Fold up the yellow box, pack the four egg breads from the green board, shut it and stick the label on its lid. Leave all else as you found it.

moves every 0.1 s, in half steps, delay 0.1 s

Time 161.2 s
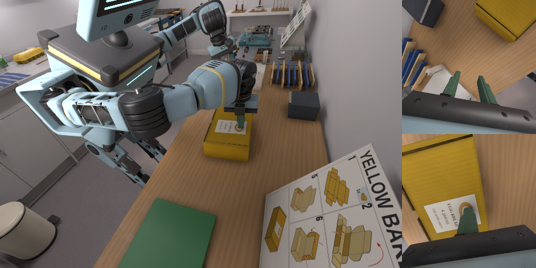C542 R530616387505600504596496473000e467558335 L527592456530595505406531485040e503547530

hold
L504502498
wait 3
R499500498
R493488499
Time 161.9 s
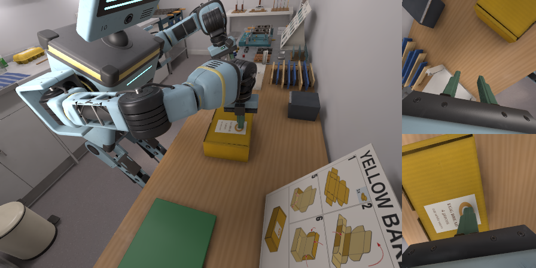C542 R530616387505600504596496473000e467558335 L527592456530595505406531485040e503547530

R468484507
R444488516
R455504513
R483516505
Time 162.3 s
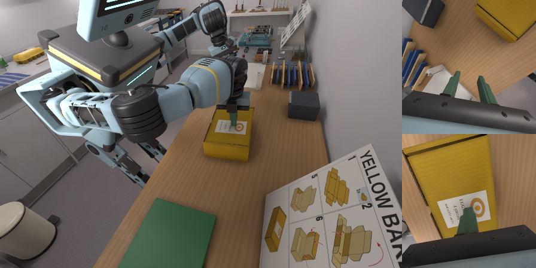C542 R522613388505600504596496473000e465556331 L527592456530595505406531485040e503547530

R498520501
R500514500
R500496500
R494484501
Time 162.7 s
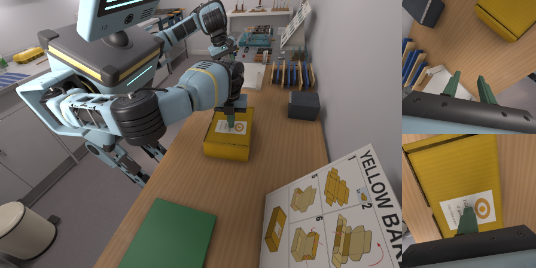C542 R521616389505600504596496473000e465558330 L528592456530595505406531485040e503547530

R469482509e491480489
R444492516
R455506513
R483516505
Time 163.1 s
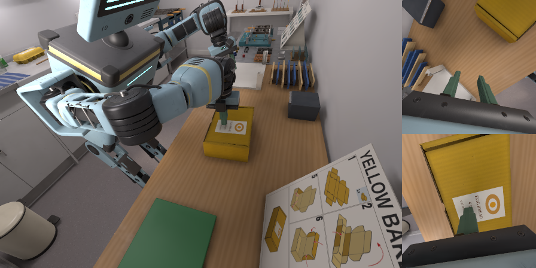C542 R514613390505600504596497473000e463555328 L528592456530595505406531485040e503547530

R496522502
R500516500
R500498500
R500478496500500500540
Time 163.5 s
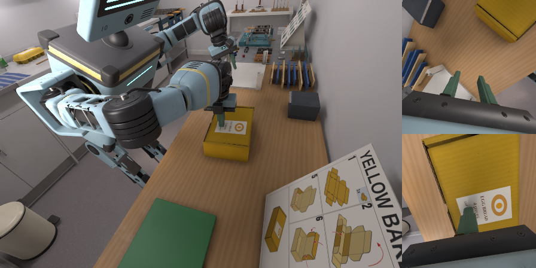C542 R512616391505600504596496473000e463556327 L528592456530595505406531485040e503547530

R496440480
R487414460499504498500e470456472
R474430431496514495500e452456451
R464456404492522492500e435470432
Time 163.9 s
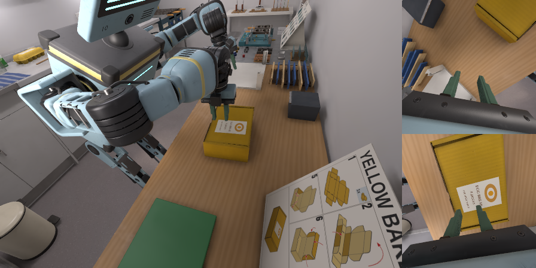C542 R510603385506600503595495470040e459551324 L528592456530595505406531485040e503547530

R461472391492526491500e426484426
R459478387492528491500e422486432
R459476387490530491500
R456476386490530491500
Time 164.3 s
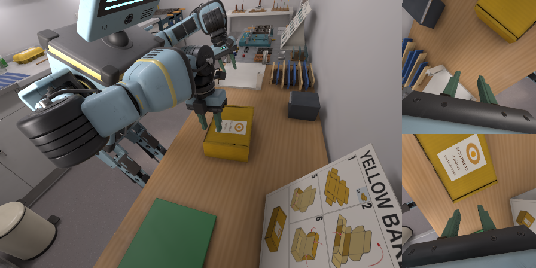C542 R503597364513599496588487455040e444546308 L528592456530595505406531485040e503547530

R456478386490528491500
R462478394492526491500
R475486434494516496500e450502476
Re485494496
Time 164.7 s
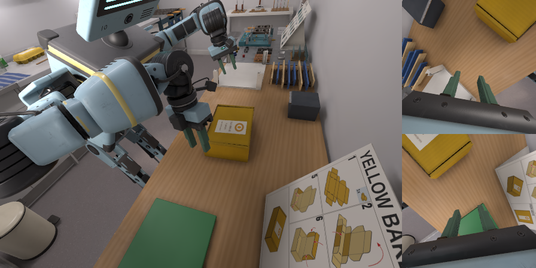C542 R493592337519597486574476437040e425547297 L528592456530595505406531485040e503547530

R503500501498500501500
hold
hold
hold
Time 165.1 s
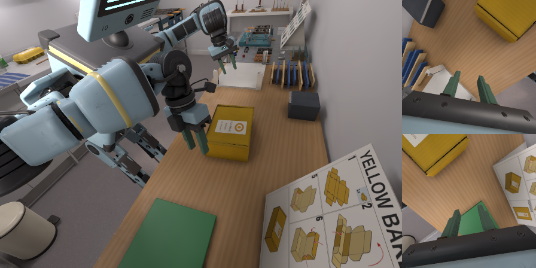C542 R493591337518597485574476437040e423546296 L528592456530595505406531485040e503547530

hold
hold
hold
hold
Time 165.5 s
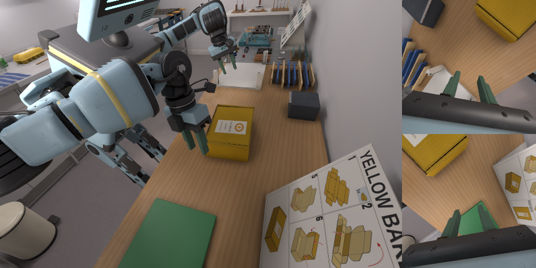C542 R493591336518597485574476437040e423546296 L528592456530595505406531485040e503547530

hold
hold
hold
hold
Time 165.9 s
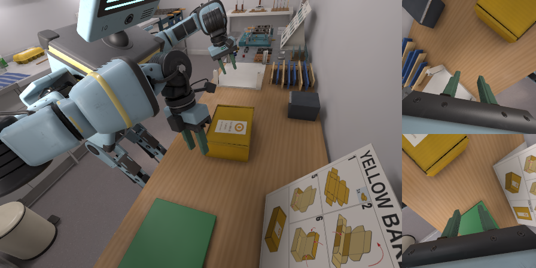C542 R493591336518597485574476437040e424546296 L528592456530595505406531485040e503547530

done
